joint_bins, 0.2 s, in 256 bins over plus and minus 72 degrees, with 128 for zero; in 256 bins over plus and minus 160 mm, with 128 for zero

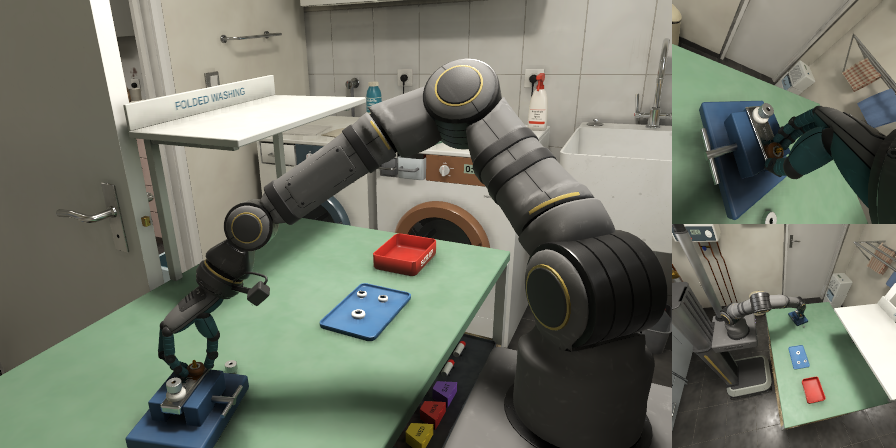R joints 43 49 59 102 -34 23 -23, 537 103 70, 0 0 -100, 69 72 0, 21, tips 13 19 104, 20 53 105, 6 53 106. Torso joints 582. Base. Camera 35 534 512, 48 -80 -36, -87 -49 -6

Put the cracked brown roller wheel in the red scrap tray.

129 127 129 128 129 129 128 15 129 135 126 128 125 127 128 126 127 128 128 128 128
